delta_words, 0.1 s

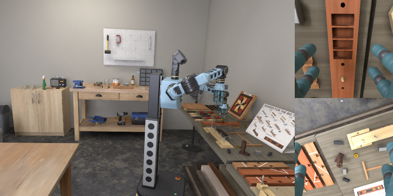R 504 309 1390, 0 100 0, 23 0 97, 112, tips 19 -66 131, 19 66 131, -19 66 131, -19 -66 131. L 760 574 1934, 0 100 0, -6 0 100, 74, tips 19 45 132, 19 -45 131, -19 -45 131, -19 45 131. Base. Camera 660, 1 21 98, 100 -4 0

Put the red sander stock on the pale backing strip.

R right 0 L left 3 down 27 near 2t500500500i500500500m500500500r500500500 B500500500
